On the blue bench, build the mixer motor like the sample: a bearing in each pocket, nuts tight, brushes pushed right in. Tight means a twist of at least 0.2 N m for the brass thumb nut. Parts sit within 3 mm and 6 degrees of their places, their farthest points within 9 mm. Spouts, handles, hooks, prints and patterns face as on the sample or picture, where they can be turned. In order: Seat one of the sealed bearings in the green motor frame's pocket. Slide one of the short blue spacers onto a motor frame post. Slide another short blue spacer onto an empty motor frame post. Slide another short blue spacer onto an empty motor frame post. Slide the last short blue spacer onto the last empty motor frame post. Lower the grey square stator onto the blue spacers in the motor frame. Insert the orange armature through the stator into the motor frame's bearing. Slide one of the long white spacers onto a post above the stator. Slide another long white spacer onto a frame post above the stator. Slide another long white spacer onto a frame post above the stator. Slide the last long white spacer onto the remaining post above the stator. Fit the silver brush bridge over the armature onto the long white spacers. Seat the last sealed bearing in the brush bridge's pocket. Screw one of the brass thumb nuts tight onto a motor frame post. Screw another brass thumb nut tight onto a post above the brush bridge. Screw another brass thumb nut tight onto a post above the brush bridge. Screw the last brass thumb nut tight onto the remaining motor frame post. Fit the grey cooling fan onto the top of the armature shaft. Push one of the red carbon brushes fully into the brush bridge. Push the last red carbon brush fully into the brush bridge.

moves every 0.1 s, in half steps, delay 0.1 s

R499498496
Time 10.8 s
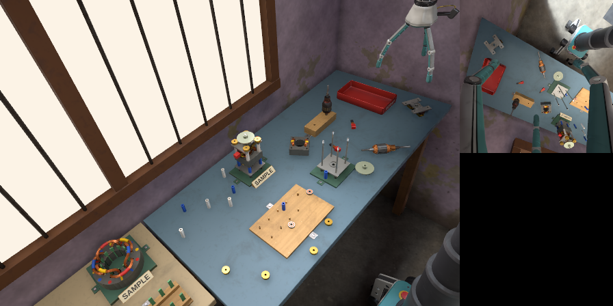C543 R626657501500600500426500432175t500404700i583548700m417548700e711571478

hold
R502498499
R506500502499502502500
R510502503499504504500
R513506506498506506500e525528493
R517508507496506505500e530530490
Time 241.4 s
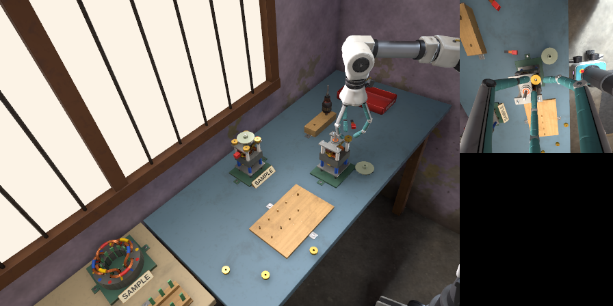C543 R573701474499600500510500400037t500476699i521513699m476509700e662642477

R444494392e432492503
R438524377t500499500e420502502
R439542376e419508499
R440556378e416516496
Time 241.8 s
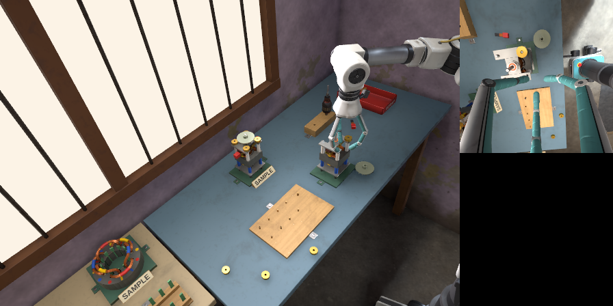C543 R563701456500600501510501400038t500475699i522513699m478513700e650640478

R441562381
R441566382
R441566382
R441566382
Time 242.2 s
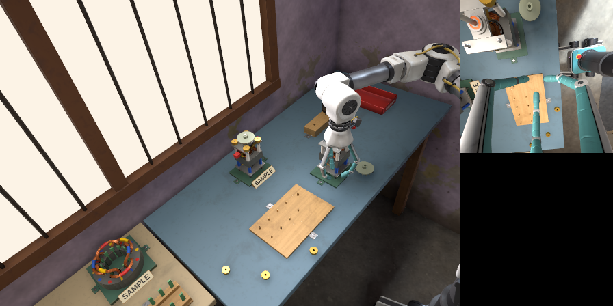C543 R553713436500600501510501400038t500474699i522513699m478513700e633643477

R441566382
R441566382
R443568383
R443566383e400536450
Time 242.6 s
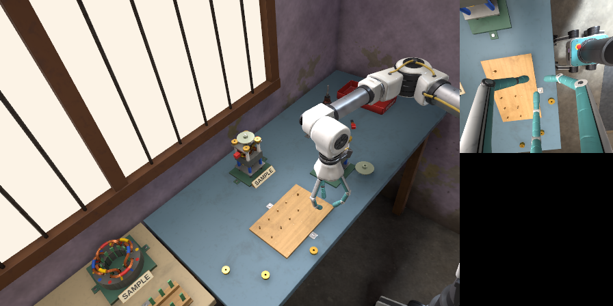C543 R542725416500600500510500400038t500474699i522513699m478513700e614649471

R444564387e404534444
R448556399
R458548415
R471534437
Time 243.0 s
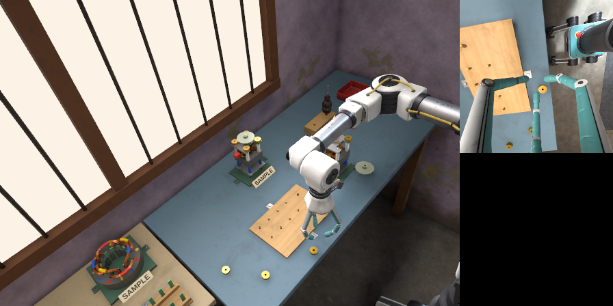C543 R533736397500600500510500400038t500474699i522513699m478513700e596655461

R479524456
R488512476
hold
hold
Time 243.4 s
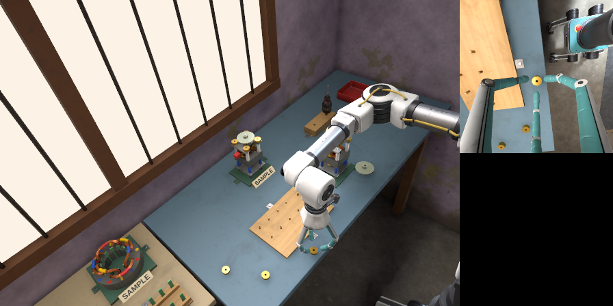C543 R529740390500600500510500400038t500474699i522513699m478513700e588659455

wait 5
R499500498
hold
hold
hold
hold
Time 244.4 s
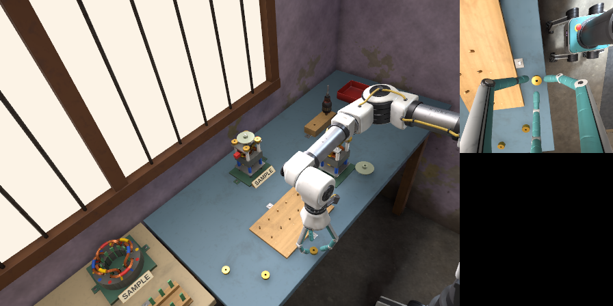C543 R529740390500600500510500400038t500474699i522513699m478513700e588659455

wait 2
R501510496
R503524497
R503532497
R502530499
R501518498
